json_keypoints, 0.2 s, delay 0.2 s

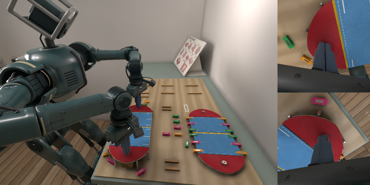R 421 -298 68, 0 -1 -100, -50 -86 0, 0. L 422 5 68, 1 -1 -100, -50 -87 0, 0. Base. Camera 547 -679 494, -15 88 -45, 99 14 -7
{"right": {"points": [420.6, -297.4, 188.2, 426.2, -289.7, 68.2, 416.1, -307.0, 68.3]}, "left": {"points": [420.7, 5.8, 188.3, 417.3, -4.1, 68.4, 427.3, 13.4, 68.3]}, "base": [0.0, 0.0, 0.000]}

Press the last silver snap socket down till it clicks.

{"right": {"points": [421.6, -297.7, 185.2, 433.5, -279.2, 65.1, 410.8, -318.1, 65.3]}, "left": {"points": [421.2, 6.1, 185.3, 411.6, -14.7, 65.4, 434.0, 24.6, 65.3]}, "base": [0.1, 0.0, 0.000]}
